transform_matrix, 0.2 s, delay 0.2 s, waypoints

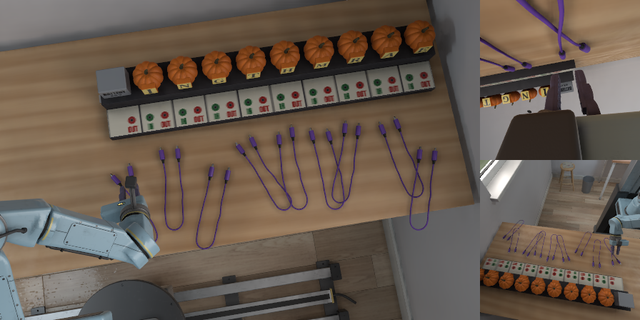R 478 -230 59, 74 10 -67, -11 99 2, 22. Base. Camera 330 -474 1200, 15 -3 -99, -17 -99 0
matrix: -0.668 -0.112 0.736 0.478 -0.062 0.994 0.095 -0.230 -0.741 0.018 -0.671 0.059; gripper: 0.022
base: 0.000 0.000 0.000

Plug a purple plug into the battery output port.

matrix: -0.668 -0.109 0.736 0.478 -0.062 0.994 0.091 -0.231 -0.742 0.015 -0.670 0.053
